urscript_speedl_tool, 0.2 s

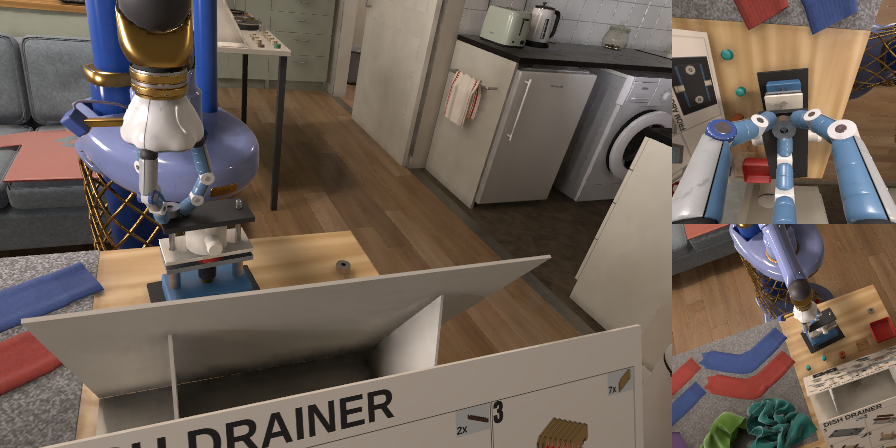R -179 315 522, 0 100 0, 13 0 99, 19, tips 0 -17 146, 15 8 147, -15 10 146. Base. Camera 1285, 6 52 85, 99 -12 0

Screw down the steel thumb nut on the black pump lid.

speedl(in_tool([0.000, -0.001, 0.002, 0.00, -0.01, 2.13]), a=5)
rq_move(247)
set_thumb([0.000, 0.000, 0.000])
set_index([0.000, 0.000, 0.000])
set_middle([0.000, 0.000, 0.000])
set_base([0.000, 0.000, 0.00])
